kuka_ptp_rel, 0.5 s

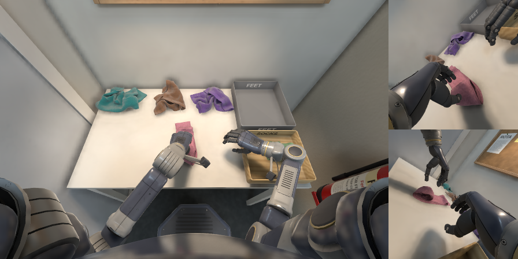R joints 49 -2 -17 89 71 -90 -93, 407 -159 883, 29 50 -82, 42 71 57, 45, tips 15 16 124, 21 77 125, 4 77 125, -12 77 121, -28 79 109. L joints -44 -8 5 113 -21 -65 31, 392 30 895, 14 -3 -99, -97 18 -14, 42, tips 15 -18 125, 21 -75 125, 4 -75 125, -12 -76 121, -28 -78 109. Torso joints 662. Base. Head 0 58. Camera 101 -1 1508, 53 0 -85, 0 -100 0

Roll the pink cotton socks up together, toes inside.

R: PTP_REL {A1 -0.01, A2 0.08, A3 -0.02, A4 -0.06, A5 0.02, A6 0.02, A7 0.04}
R: GRIP(45.5)
L: PTP_REL {A1 -3.86, A2 -7.60, A3 1.10, A4 -0.08, A5 -2.85, A6 8.37, A7 4.94}
L: GRIP(44.2)
